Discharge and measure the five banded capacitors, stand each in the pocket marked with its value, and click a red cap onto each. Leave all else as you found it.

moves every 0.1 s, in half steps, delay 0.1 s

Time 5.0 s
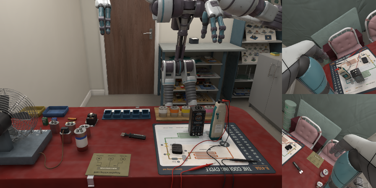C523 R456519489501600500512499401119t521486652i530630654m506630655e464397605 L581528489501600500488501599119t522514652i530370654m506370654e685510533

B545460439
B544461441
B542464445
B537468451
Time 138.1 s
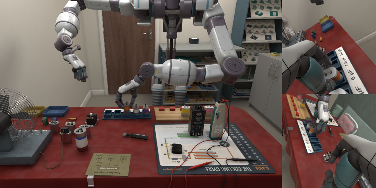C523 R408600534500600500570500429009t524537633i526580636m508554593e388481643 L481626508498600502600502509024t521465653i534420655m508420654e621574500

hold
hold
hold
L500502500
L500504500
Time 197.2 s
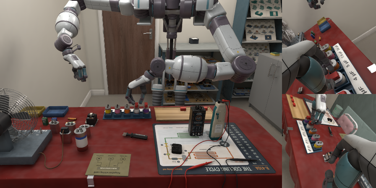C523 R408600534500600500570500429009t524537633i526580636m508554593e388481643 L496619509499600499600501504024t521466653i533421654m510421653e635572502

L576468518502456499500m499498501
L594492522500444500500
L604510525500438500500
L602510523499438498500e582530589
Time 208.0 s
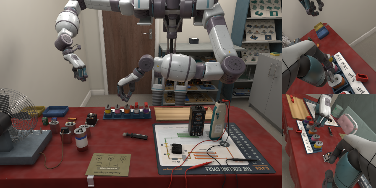C523 R408599534500600500570500429009t524537633i526580636m508554593e388481643 L481617512502600503600498494000t524443651i534432655m508441652e619572498

L490516560534524465500t499492497i498509497
L492520556533522468500t499491497m500502500
L494518549528520471500t498495498i498508497m500499500
L496514538522516479500t497503501i499503499m500496502
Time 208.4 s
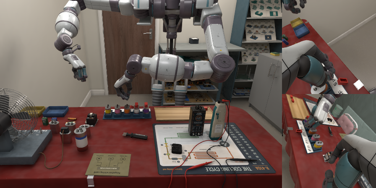C523 R408599534500600500570500429009t524537633i526580636m508554593e388481643 L481620524526594521595480476000t524443651i535432655m508442652e605569494

L496510525514510485500t497505501i499502499m500495502
L500506513507504492500
Lt498504500
Lm500495502
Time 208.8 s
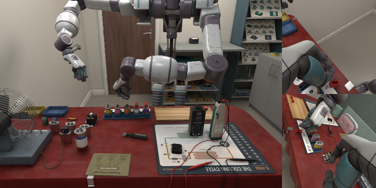C523 R408599534500600500570500429009t524537633i526580636m508554593e388481643 L481621529536589527591473468000t524445651i534431655m508441652e596569495

Lt498504501
Lt498504501
Lt498506502i500496502m499499500
Lt498521504i502481504m498509488
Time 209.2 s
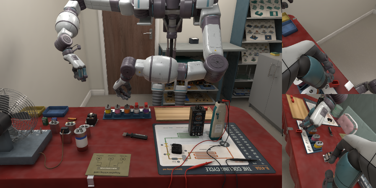C523 R408599534500600500570500429009t524537633i526580636m508554593e388481643 L481621529536589527591473468000t523448652i534433655m508436654e596569495

Lt499538505i498460504m498515466
Lt500549501i490450498m501509450
Lt501542497i491464496m501500460
Li494478494
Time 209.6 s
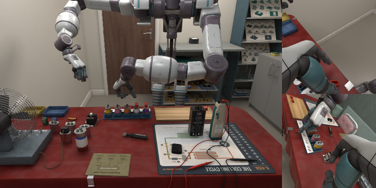C523 R408599534500600500570500429009t524537633i526580636m508554593e388481643 L481621529536589527591474468055t522493656i529385657m507451608e596569495

Lt500515496i495491496
Lm501498495
Lt499504499
Lm500499497
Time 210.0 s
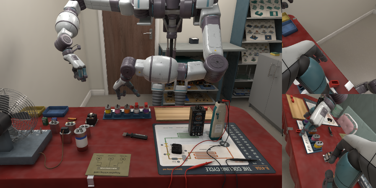C523 R408599534500600500570500429009t524537633i526580636m508554593e388481643 L481621529536589527591474468082t522513652i522376654m509446595e596569495

hold
hold
L500502500t500492501i499503500
L500504500t500489501i499507500
L502506499t500489501i499508500
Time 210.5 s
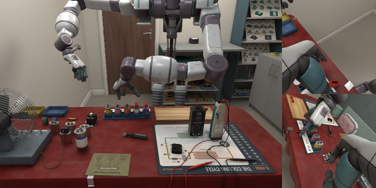C523 R408599534500600500570500429009t524537633i526580636m508554593e388481643 L481622529536589527591474468079t521512652i522378655m508446593e596569495

L502506499t500490500i500507499
L502508499t500490500i500507499
L503508500t500489500i500509499
L503506500t500489500i500510500
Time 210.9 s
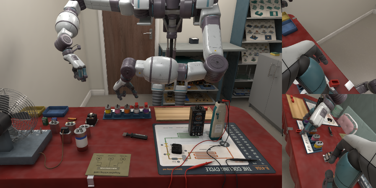C523 R408599534500600500570500429009t524537633i526580636m508554593e388481643 L481623528536589527591474468059t521497653i521389655m508446593e597569495

L503506500t500489500i500510500
Lt500489500i500510500
L500506500t500489500i500510500
L500504500t500491500i501511500
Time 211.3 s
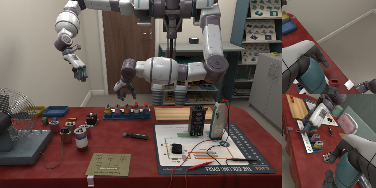C523 R408599534500600500570500429009t524537633i526580636m508554593e388481643 L481624529536589527591474468039t521484653i521402655m508446593e597570496

Lt500491500i501511500
Lt500491500i500505500
Lt500493500i500505500
Lt501495499i501508499m500500499
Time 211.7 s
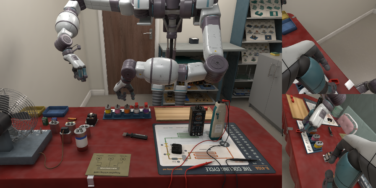C523 R408599534500600500570500429009t524537633i526580636m508554593e388481643 L481624528536589527591474468021t521472653i522414655m508446593e597570496

Lt500501500i500501500m500499500
Lt500499500i500500501m500500501
L503512500t501492498i501508498m500500499
L507530500t500499500i500501500m500501500
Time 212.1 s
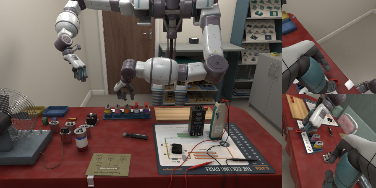C523 R408599534500600500570500429009t524537633i526580636m508554593e388481643 L481624528536589527591474468017t521469653i523416655m508445593e597570496

L510548500i500498500m500500501
L513558500m500500501e511514512
L513556498
L512546496
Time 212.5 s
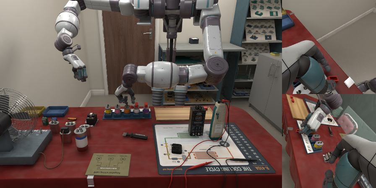C523 R408599534500600500570500429009t524537633i526580636m508554593e388481643 L483633529536589527591473468015t521467653i523418655m508446593e599573498

L506530498
L503514500
hold
hold
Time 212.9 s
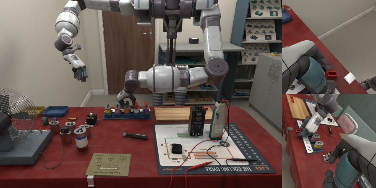C523 R408599534500600500570500429009t524537633i526580636m508554593e388481643 L485640528536589527591473468015t521468653i523417655m508446593e600574500

Lt500497500i500503500
Lt500495500i500504500
Li500504500
Lt500496500i500504500
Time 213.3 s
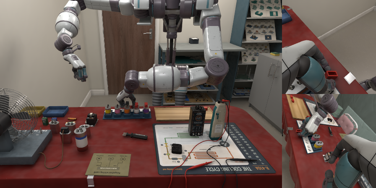C523 R408599534500600500570500429009t524537633i526580636m508554593e388481643 L485640528536589527591474468010t521464653i523420655m508446593e600574500

Lt500497500i501504500
Lt500497500i501505500
Lt500497500i501505500
Lt500501500i500501500
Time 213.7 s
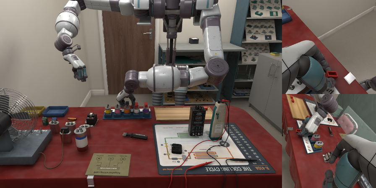C523 R408599534500600500570500429009t524537633i526580636m508554593e388481643 L485639528536589527591474468005t522461653i524425655m508446593e600574500

Lt500495498i500505498m500500498
Lt501490497i501509497m500501496
Lt501486496i502512496
Lm500500496
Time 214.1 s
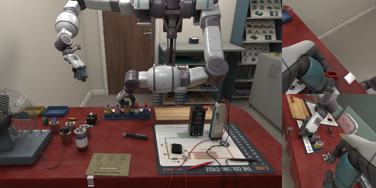C523 R408599534500600500570500429009t524537633i526580636m508554593e388481643 L485639528536589527591474468003t521460652i524426655m509446591e600574500

Li502512496m500500496
Lm500500496
Lt502488497m500500496
Lm500500496
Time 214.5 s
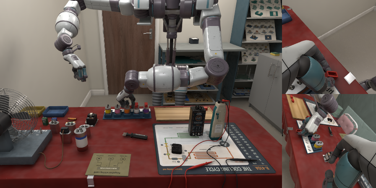C523 R408599534500600500570500429009t524537633i526580636m508554593e388481643 L485639528536589527591474468002t521459652i524426654m509446586e600574500

hold
L500498500m500500496
L496484501
L494468502498500501500
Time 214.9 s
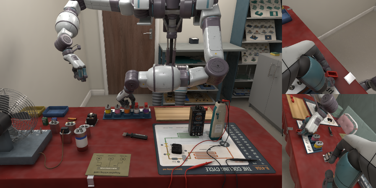C523 R408599534500600500570500429009t524537633i526580636m508554593e388481643 L485639528536589527591474468002t521459653i524426654m509446581e600574499

L502448503490502507500m500498498
L518442504482504513500
L538450501472506519500
L554466499467508522500
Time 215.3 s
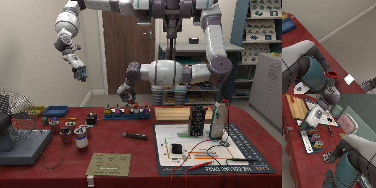C523 R408600534500600500570500429009t524537633i526580636m508554593e388481643 L486629528530594519592477469003t521459653i524426654m509444579e603572497

L562476499466508525500
L563480498465508526500
L562484496464508525500
L564488495464508525500
